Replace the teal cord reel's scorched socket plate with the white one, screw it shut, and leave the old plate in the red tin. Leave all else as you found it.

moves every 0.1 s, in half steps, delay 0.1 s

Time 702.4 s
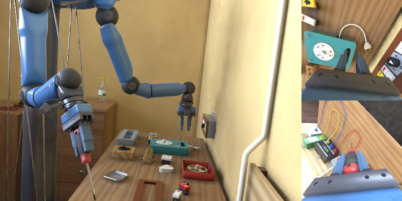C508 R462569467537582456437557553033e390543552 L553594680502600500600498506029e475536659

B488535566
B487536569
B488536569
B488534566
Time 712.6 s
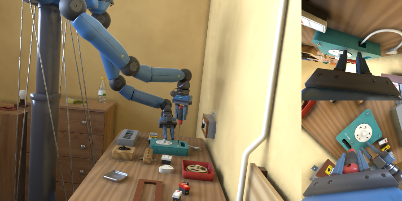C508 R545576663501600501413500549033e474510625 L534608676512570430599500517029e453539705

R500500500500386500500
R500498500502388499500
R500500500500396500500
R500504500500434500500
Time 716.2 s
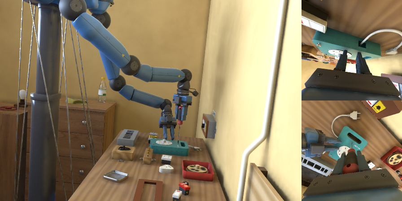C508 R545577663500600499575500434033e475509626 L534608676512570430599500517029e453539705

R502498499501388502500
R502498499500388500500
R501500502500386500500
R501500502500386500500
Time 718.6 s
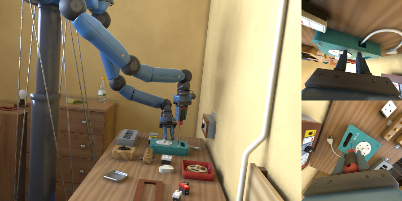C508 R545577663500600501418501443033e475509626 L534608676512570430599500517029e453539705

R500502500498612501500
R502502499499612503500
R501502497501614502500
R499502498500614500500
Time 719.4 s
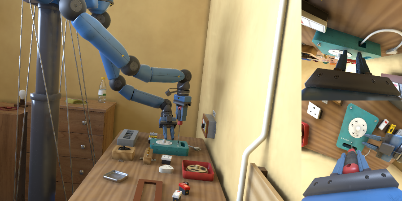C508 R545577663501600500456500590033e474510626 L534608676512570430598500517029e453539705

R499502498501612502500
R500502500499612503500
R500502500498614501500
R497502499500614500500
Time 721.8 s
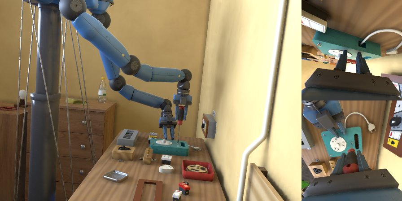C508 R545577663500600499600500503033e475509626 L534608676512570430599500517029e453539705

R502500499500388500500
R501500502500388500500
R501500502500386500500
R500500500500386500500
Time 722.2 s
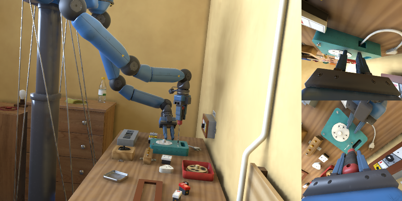C508 R545577663501600499563500578033e474510626 L534608676512570430599500517029e453539705

R500500500500388500500
R500500500500388500500
R500500500500388500500
R500500500498386501500
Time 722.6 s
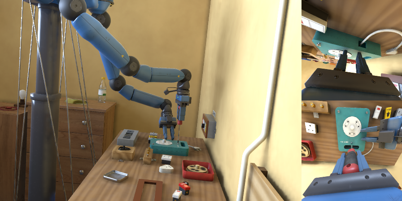C508 R545577663501600500470500595033e474510626 L534608676512570430599500517029e453539705

R501498502498386501500
R501498502500388500500
R500500500500386500500
R500500500500386500500
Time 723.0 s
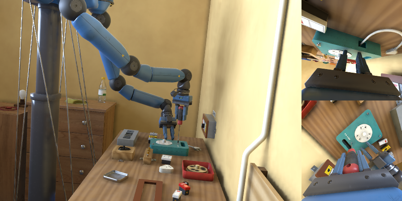C508 R545577663500600501408500539033e474510626 L534608676512570430599500517029e453539705

R500498500500388500500
R500498500500388500500
R500500500500394500500
R500504500500434500500
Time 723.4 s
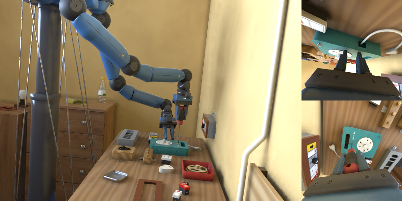C508 R545577663500600501406500465033e475509626 L534608676512570430599500517029e453539705

R500506500500486500500
R500506500500546500500
R500504500500592500500
R500502500500610500500
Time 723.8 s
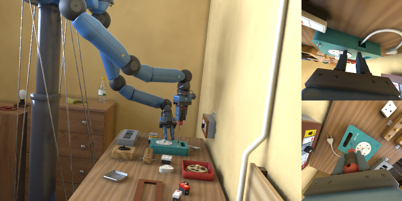C508 R545577663500600501418501443033e475509626 L534608676512570430599500517029e453539705

R500502500500612500500
R500502500500614500500
R500502500498614501500
R502502499501614502500
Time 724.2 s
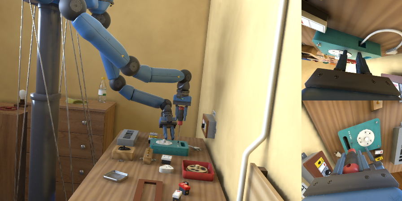C508 R545577663501600501401501514033e474510625 L534608676512570430599500517029e453539705

R499502498501612502500
R499502498500612500500
R500502500498612501500
R500502500499614503500
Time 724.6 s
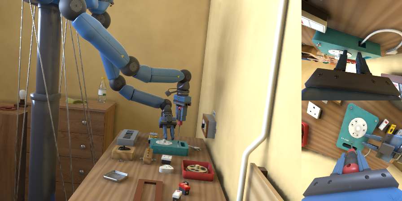C508 R545577663502600501456500590033e474510626 L534608676512570430599500517029e453539705

R499502498500614500500
R499502498500614500500
R499502498501614502500
R499502498501612502500
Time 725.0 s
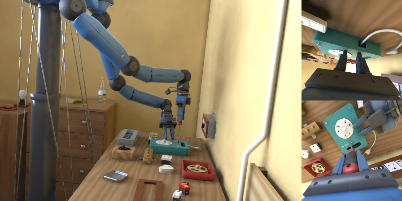C508 R545577663502600500531500595033e474510626 L534608676512570430599500517029e453539705

R500502500500612500500
R498502501498612501500
R500502500500614500500
R500502500501614502500
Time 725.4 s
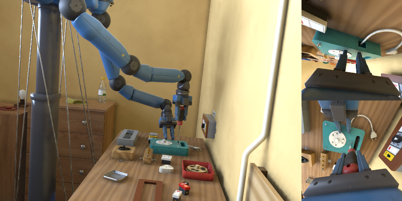C508 R545577663501600499596500528033e475509626 L534608676512570430598500517029e453539705

R500502500501614502500
R500502500500612500500
R500502500500604500500
R500502500500566500500
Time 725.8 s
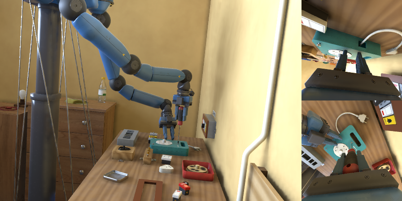C508 R545578663500600499583500445033e475508626 L534608676512570430599500517029e453539705

hold
hold
hold
R500498500
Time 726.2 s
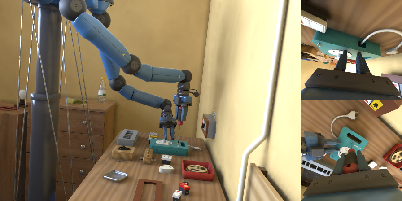C508 R545578663499600499564500423033e475508626 L534608676512570430598500517029e453539705

R500494500500492500500
R500494500500452500500
R500496500498408501500
R501498502500390500500
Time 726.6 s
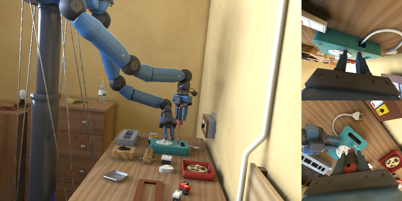C508 R545577663500600499581500442033e475509626 L534608676512570430599500517029e453539705

R503498501501388502500
R502500499500388500500
R502500499500386500500
R500500500500386500500
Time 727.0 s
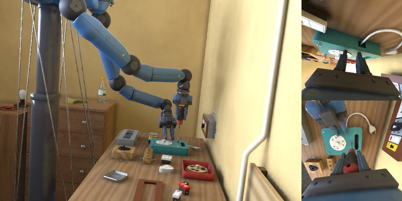C508 R545577663500600499597500524033e475509626 L534608676512570430599500517029e453539705

R501498502500388500500
R500500500500388500500
R500500500500388500500
R500500500500388500500
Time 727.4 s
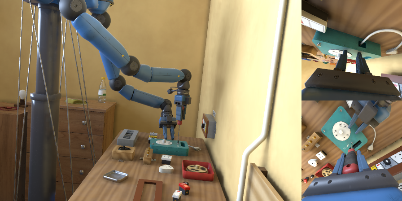C508 R545577663501600499544500590033e474510626 L534608676512570430599500517029e453539705

R500500500500386500500
R500500500500386500500
R501500502500386500500
R501498502498388501500
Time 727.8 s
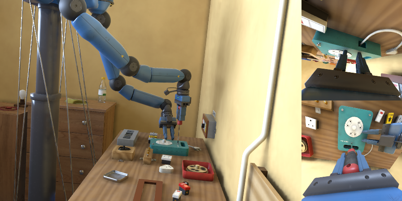C508 R545577663501600501460500592033e474510625 L534608676512570430599500517029e453539705

R500498500498388501500
R500500500500386500500
R500500500500386500500
R500500500500386500500
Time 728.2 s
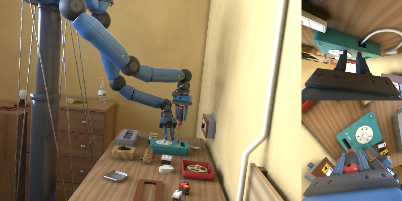C508 R545577663500600501404500528033e474510626 L534608676512570430599500517029e453539705

R500500500500388500500
R500498500500388500500
R500500500500394500500
R501504502500436500500
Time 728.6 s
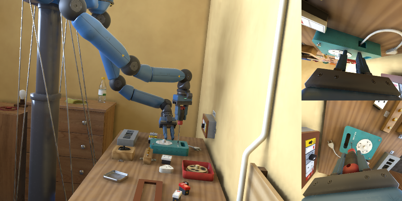C508 R545577663500600501416500446033e475509626 L534608676512570430599500517029e453539705

R501506502500486500500
R500504500500544500500
R499502498500592500500
R499502498500610500500
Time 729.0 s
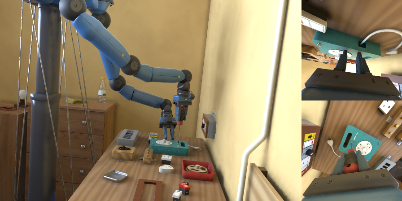C508 R545578663500600501413501451033e475509626 L534608676512570430599500517029e453539705

R502502499500612500500
R502502499499614503500
R500502500498614501500
R499502498500614500500
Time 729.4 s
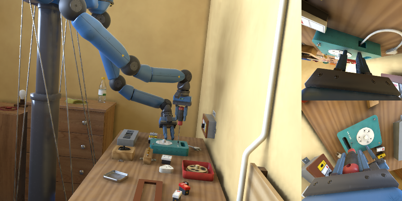C508 R545578663501600501407500536033e475510626 L534608676512570430599500517029e453539705

R499502498500612500500
R499502498501612502500
R500502500499612503500
R500502500499614503500
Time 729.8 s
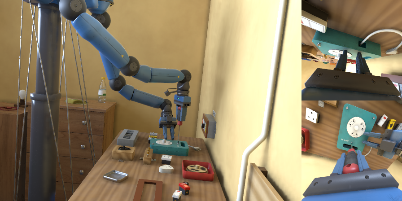C508 R545578663502600501466500594033e474510625 L534608676512570430599500517029e453539705

R497502499498614501500
R497502499500612500500
R499502498501612502500
R500502500501614502500
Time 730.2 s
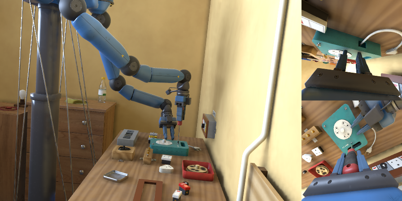C508 R545578663502600499540500591033e474510626 L534608676512570430599500517029e453539705

R500502500501614502500
R498502501500612500500
R500502500500612500500
R500502500501614502500
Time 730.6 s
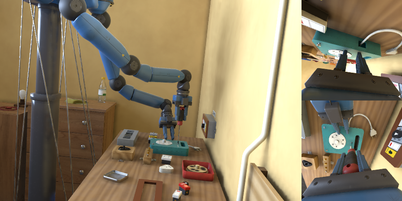C508 R545578663501600499598499518033e475509626 L534608676512570430599500517029e453539705

R500502500501614502500
R500502500500612500500
R500502500500606500500
R500502500500566500500
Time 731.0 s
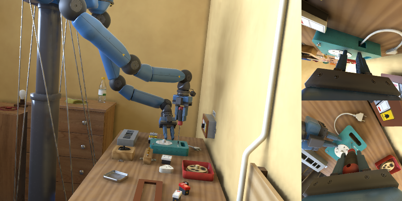C508 R545578663500600499583500445033e475508626 L534608676512570430599500517029e453539705

hold
hold
hold
R500498500
R500494500500492500500
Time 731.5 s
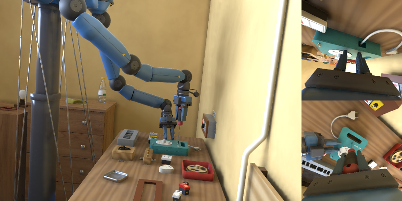C508 R545578663499600500564500423033e475508626 L534608676512570430598500517029e453539705

R500494500498456501500
R500496500498416501500
R503498501501398502500
R503498501501396502500
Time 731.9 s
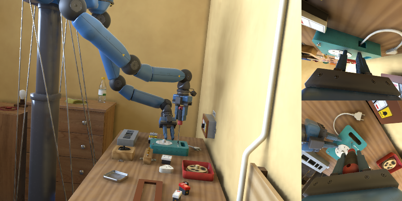C508 R545577663499600499580500440033e475509626 L534608676512570430599500517029e453539705

R502498499500396500500
R500500500500396500500
R500500500500396500500
R501500502502396499500
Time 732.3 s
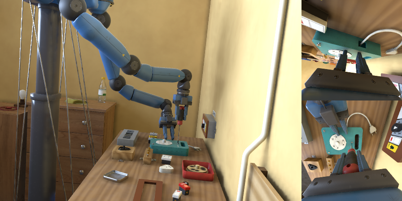C508 R545577663500600499597500526033e475509626 L534608676512570430599500517029e453539705

R501500502500396500500
R502500499500396500500
R500498500500396500500
R500500500500396500500
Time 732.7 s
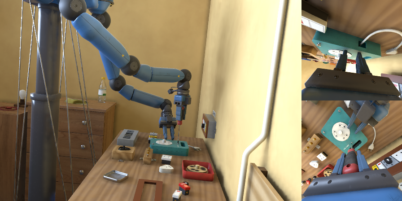C508 R545577663501600499549500587033e474510626 L534608676512570430599500517029e453539705

R500500500500394500500
R500500500500394500500
R500500500498396501500
R501500502498404501500
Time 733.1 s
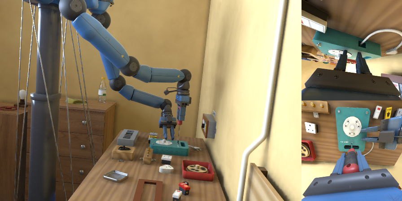C508 R545577663501600501471500596033e474510625 L534608676512570430599500517029e453539705

R501504502500440500500
R500506500500486500500
R499504498500540500500
R499502498500582500500
